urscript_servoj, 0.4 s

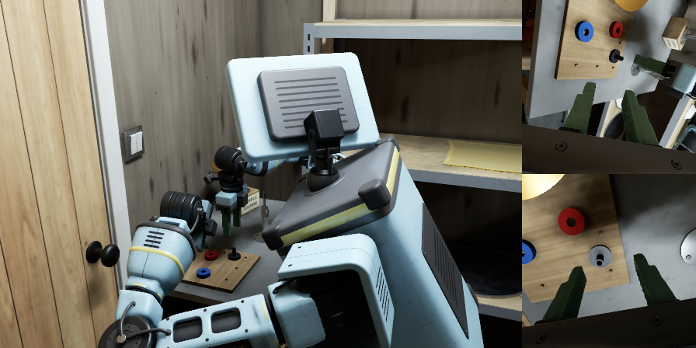R joints 128 58 -88 121 -84 95 -112, 442 -262 101, 3 -2 -100, -8 -100 2, 56. L joints 102 26 -57 120 -97 72 -90, 423 -46 176, 8 -73 -68, -1 -69 73, 32. Torso joints 369. Base. Camera -47 956 726, 29 -90 -33, -95 -30 -2
servoj([2.2267, 1.0102, -1.5398, 2.1096, -1.4717, 1.6616, -1.9557]) # right
rq_move(125) # right
servoj([1.7806, 0.4491, -1.0033, 2.0937, -1.6846, 1.2588, -1.5759]) # left
rq_move(182) # left
set_torso([0.369])
set_base([0.000, 0.000, 0.0000])

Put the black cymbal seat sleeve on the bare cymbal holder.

servoj([2.1858, 0.9674, -1.5554, 2.1183, -1.4864, 1.6385, -1.9057]) # right
servoj([1.5375, 0.5237, -0.9324, 2.0942, -1.7470, 0.9645, -1.7612]) # left
